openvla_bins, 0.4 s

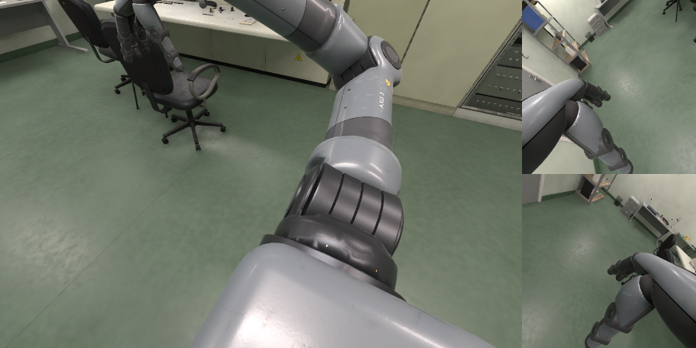R -205 -220 425, 0 68 74, -88 -35 32, 96, tips 17 -13 122, 29 106 123, 6 107 125, -18 107 121. L -525 39 198, 0 68 74, 88 35 -32, 96, tips 17 13 122, 29 -106 123, 6 -107 125, -18 -107 121. Base. Head -62 47. Camera 563, 0 -68 -74

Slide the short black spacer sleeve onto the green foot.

128 128 127 128 128 128 255 128 128 128 128 128 128 128 128 128 128 128 128 127 128 127 128 128 128 255 128 128 128 128 128 128 128 128 128 128 128 128 132 128 162 128 128
